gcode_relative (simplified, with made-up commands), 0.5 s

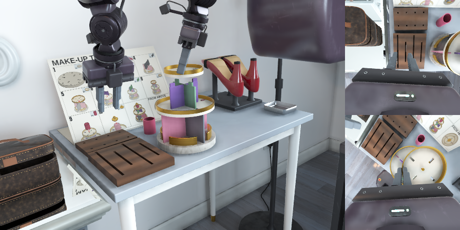R 401 110 236, 20 24 -95, 77 -64 0, 4. L 395 335 177, 35 0 -94, 0 -100 0, 28. Base. Camera -330 567 389, 82 -47 -32, -51 -86 -6

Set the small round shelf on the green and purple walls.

T1 G91 G1 X-0.4 Y0.6 Z-1.6 A0.0 B0.0 C0.0 S0.0
T2 G91 G1 X0.2 Y-0.4 Z0.0
